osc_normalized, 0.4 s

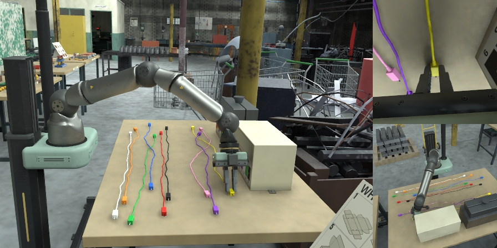R 668 -366 20, 2 -39 -92, 100 7 0, 14. Base. Camera 408 -1395 533, 9 96 -27, 100 -9 3

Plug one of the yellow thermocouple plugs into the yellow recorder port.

[-0.004, 0.049, 0.275, -0.002, -0.001, 0.229, 0.99, 0.000, 0.000, 0.000]
